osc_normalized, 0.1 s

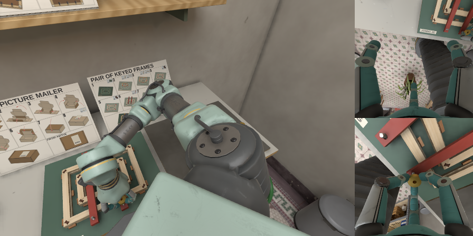R 318 -187 91, 0 0 -100, -20 -98 0, 22, tips 0 -18 146, 18 10 146, -16 10 146. L 444 85 345, 0 0 -100, 0 -100 0, 142, tips 0 82 147, 71 -41 147, -71 -41 147. Base. Head -65 44. Camera 61 -76 684, 30 -65 -70, -91 -42 0

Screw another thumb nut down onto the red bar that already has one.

[-0.001, -0.001, -0.011, 0.000, 0.000, 0.000, 0.89, 0.000, 0.000, 0.000, 0.000, 0.000, 0.000, 0.000, 0.000, 0.000, 0.000, 0.000, 0.000, 0.000, 0.000, 0.000, -1.00, 0.000, 0.000, 0.000, 0.000, 0.000, 0.000, 0.000, 0.000, 0.000, 0.000, 0.000, 0.000, 0.000, 0.000]
